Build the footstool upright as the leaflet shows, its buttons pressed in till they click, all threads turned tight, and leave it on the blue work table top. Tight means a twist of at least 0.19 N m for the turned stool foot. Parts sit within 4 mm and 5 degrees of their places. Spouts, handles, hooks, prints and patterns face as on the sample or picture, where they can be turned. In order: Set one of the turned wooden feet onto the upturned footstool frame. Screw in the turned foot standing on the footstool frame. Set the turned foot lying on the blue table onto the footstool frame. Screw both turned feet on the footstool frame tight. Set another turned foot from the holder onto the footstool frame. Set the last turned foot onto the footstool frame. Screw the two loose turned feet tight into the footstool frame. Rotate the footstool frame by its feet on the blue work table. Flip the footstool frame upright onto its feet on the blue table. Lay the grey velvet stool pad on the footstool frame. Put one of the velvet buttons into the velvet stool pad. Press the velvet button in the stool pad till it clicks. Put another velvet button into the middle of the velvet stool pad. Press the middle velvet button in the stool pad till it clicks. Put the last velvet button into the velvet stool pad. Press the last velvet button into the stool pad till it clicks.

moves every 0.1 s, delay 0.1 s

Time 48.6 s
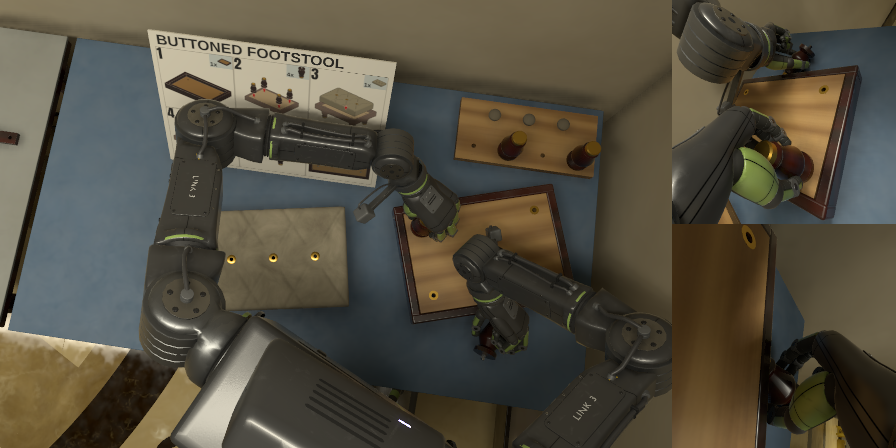C580 R571807251478584451591499458041t515518625i524574626m506574625r490540566l479539559e601719243 L540793302500600500421501561037t515478624i522426625m504426625r488433622l472430609e448737326

Rt500502500i500499500m500499500
Rt501513498i499494499m500496499r500501498l500500499
Rt501521495i499490498m500493497r500500497l500500497
hold
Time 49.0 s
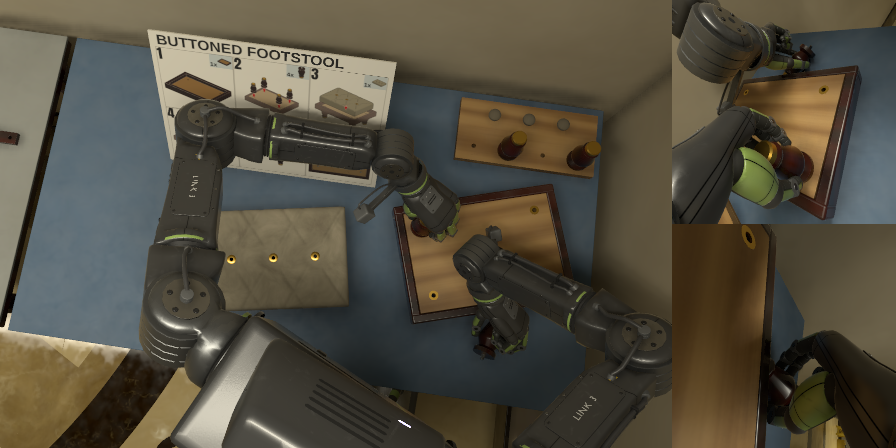C580 R571807250478584451591499458039t515518625i524573626m506572626r490540566l479539559e601719243 L540793302500600500421501561037t515478624i521426626m503426625r488433622l472430609e448737326

Rt501520496i499488498m500490497r500500497
Rr500500497l501501498
Rt502520496m500489497r500500497l501501498
Rt502521495i498488497r500500497l501501498
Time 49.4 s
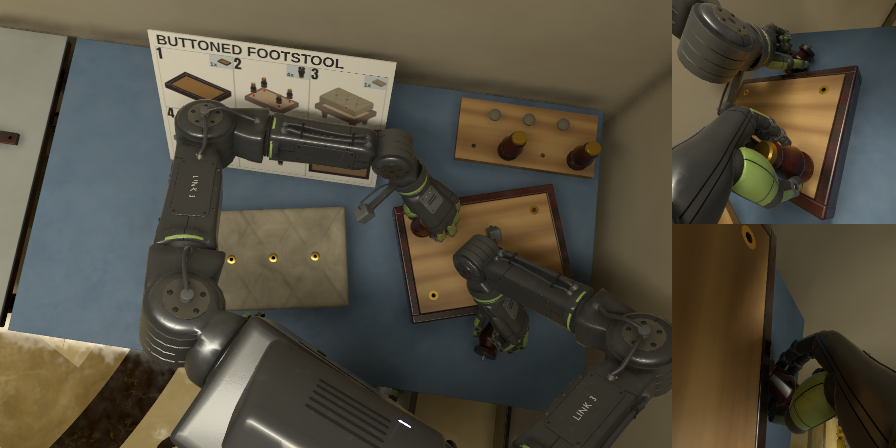C580 R572807250478584451591499458037t515520624i524572626m506572625r490540562l479540556e601719243 L540793302500600500421501561037t515478624i521426626m503426625r488433622l472430609e448737326

Rt502522495r500500497l500500498
Rl500500498
Rt503523494r500501497l500500498
Rm500489496l500501498
Rt503524494i499488497
Ri499487497r499501499
Rl500501499
Rt503525494i498487497m499488496r499502499
Rt503525493
